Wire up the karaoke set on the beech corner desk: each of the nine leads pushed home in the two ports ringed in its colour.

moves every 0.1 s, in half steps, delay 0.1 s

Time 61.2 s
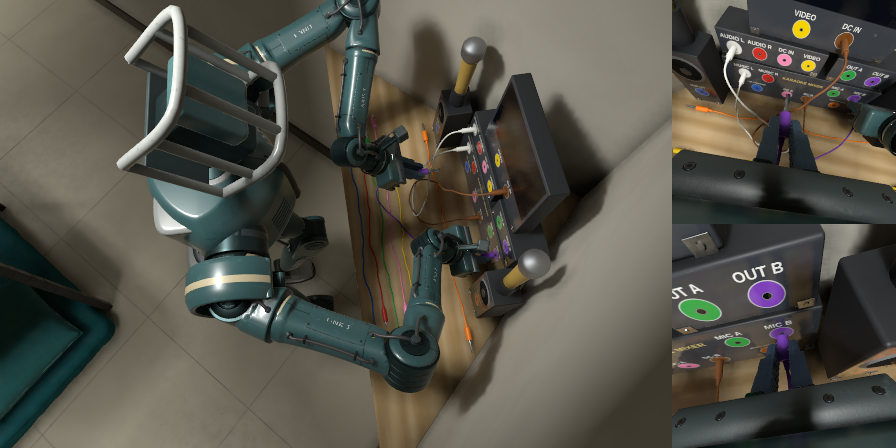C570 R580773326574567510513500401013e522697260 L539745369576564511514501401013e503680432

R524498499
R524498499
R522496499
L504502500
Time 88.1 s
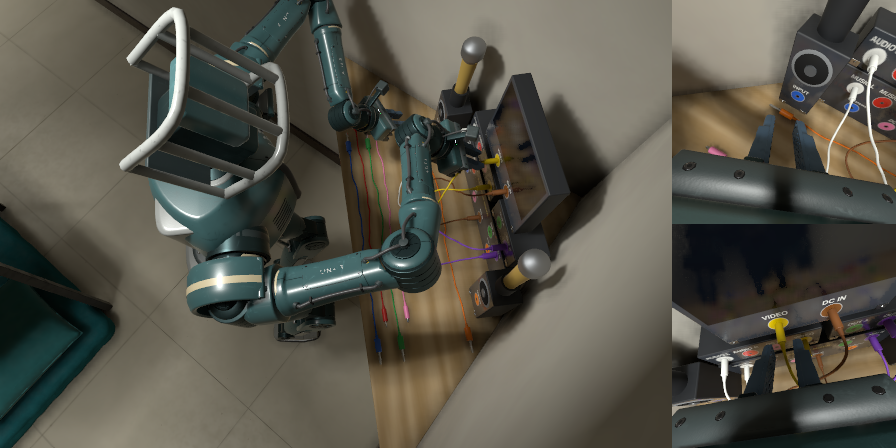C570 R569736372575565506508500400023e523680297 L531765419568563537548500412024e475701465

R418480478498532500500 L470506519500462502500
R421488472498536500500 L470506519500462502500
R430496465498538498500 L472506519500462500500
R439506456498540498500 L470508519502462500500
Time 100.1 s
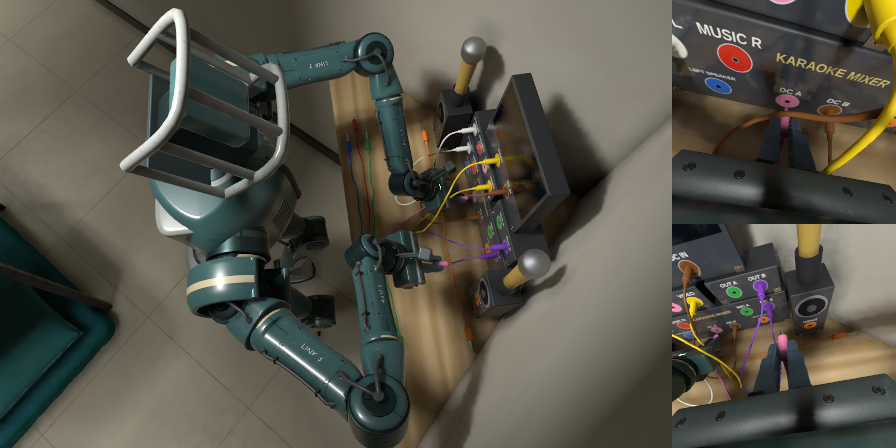C570 R546746313575565509513499401010e508679240 L571787371576565510513500401011e509707422

L512500501
L512500503
L510500503
L512500501
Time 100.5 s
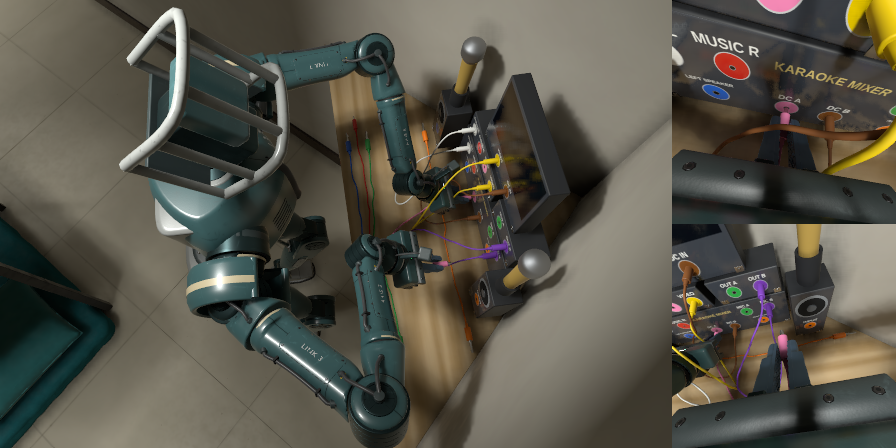C570 R546746313575565509513499401010e509679240 L574787371576565510513500401011e509707421

L514500502
L516500502
R502500500 L518500502
L522500503
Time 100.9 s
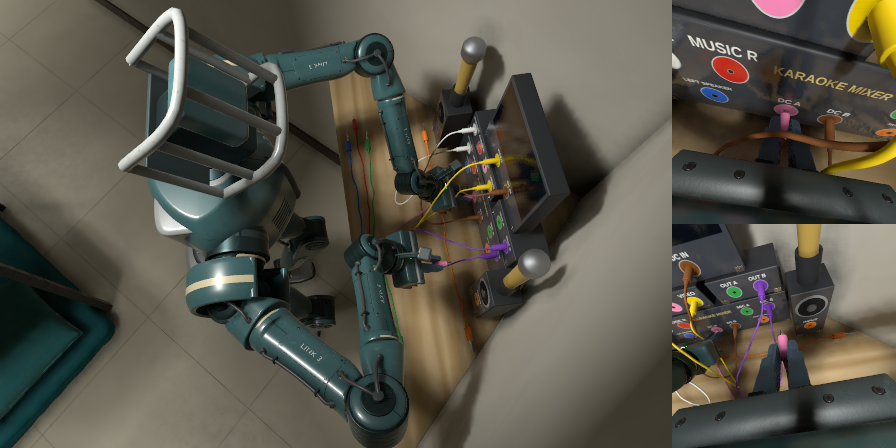C570 R546746313575565509513499401010e509679240 L575787372575565510513500401011e509707421

L524500505
L524500505
L526498505
L527498507
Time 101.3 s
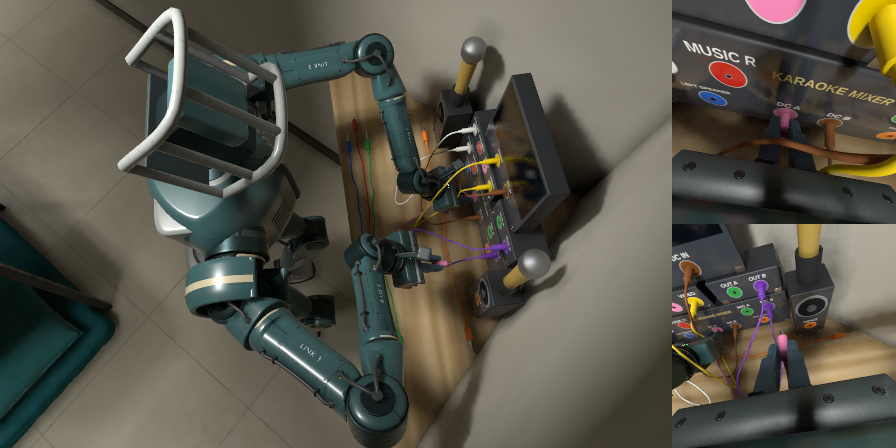C570 R546745313575565509513499401010e509679240 L576787372575566510513500401011e509706421

L502504500500500500500
L504502500500500498500
hold
hold
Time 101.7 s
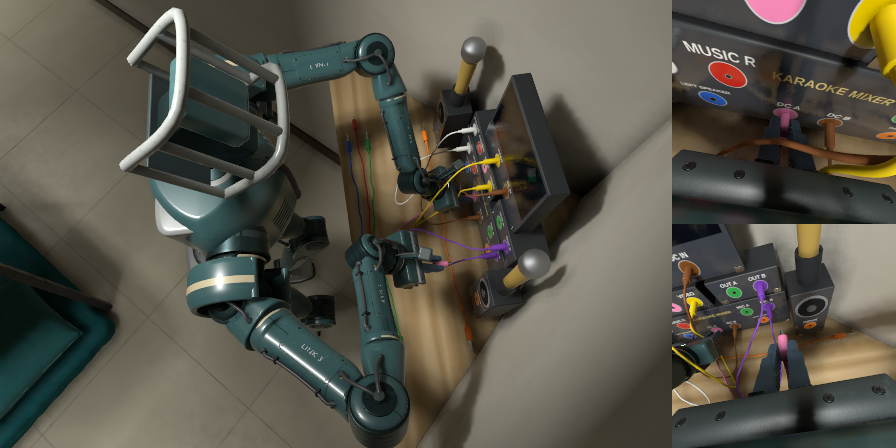C570 R546746313575565509513499401010e509679240 L576787372575566510513500401011e509706421

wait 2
L506500499500500498500
L510500501
L514500502
L518498502
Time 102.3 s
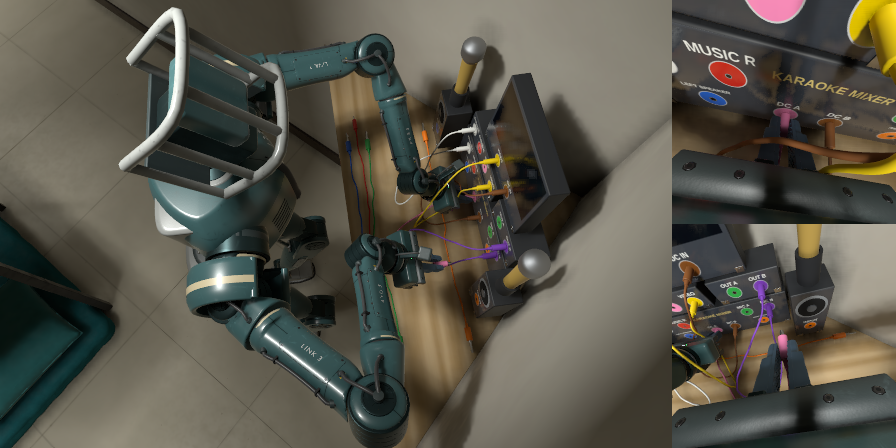C570 R546745313575565509513499401010e509679240 L576787372575565510513500401011e509707421

L524498505
L528500505500500496500
L532498506
hold
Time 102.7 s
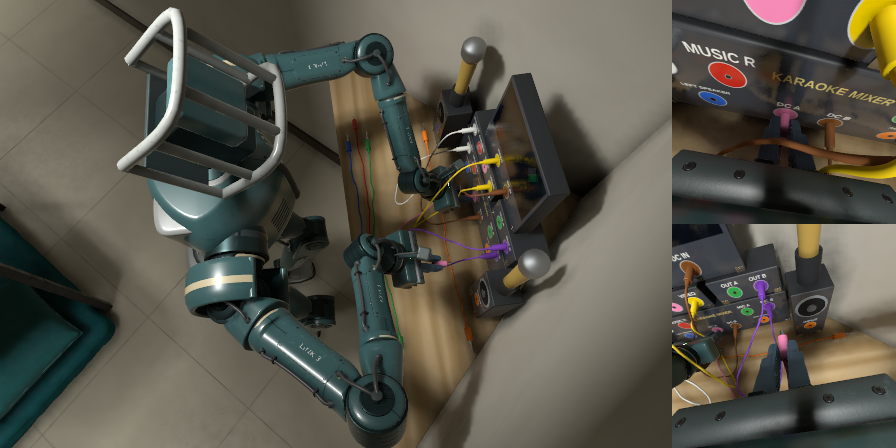C570 R545745313575565509513499401010e508679240 L576787372574566510513500401011e509707421

hold
L518500502
L508500501501500494513
L506500499
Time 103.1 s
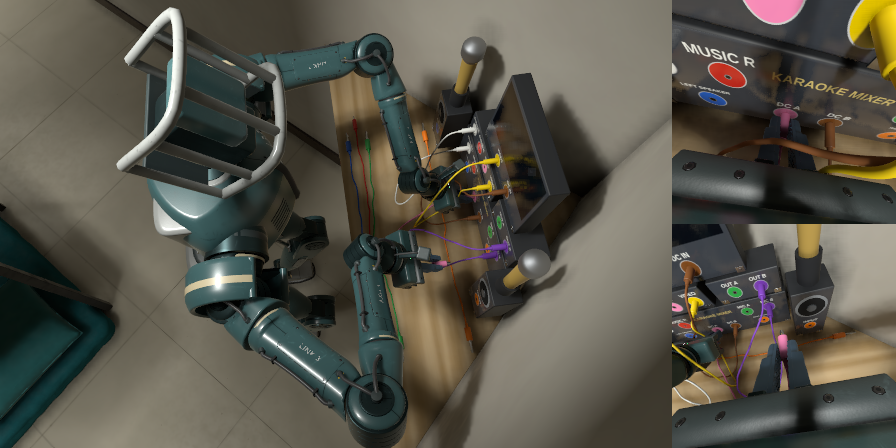C570 R546745313575565509513499401010e509679240 L576787372574566510513501401011e509706421

L504500498
hold
L496498500
L490494499
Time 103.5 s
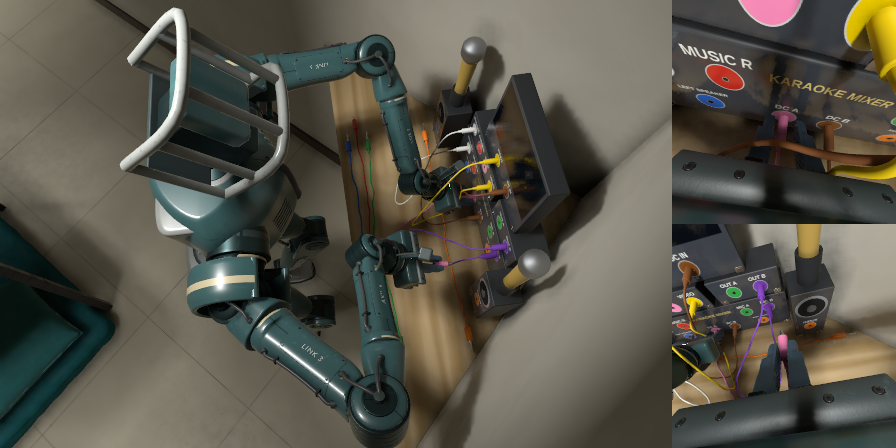C570 R546746313575565509513499401010e509679240 L577787371576565510513501401024e509707421

L478486497
L464472498
L452458498500498500500
L442442497500496500500
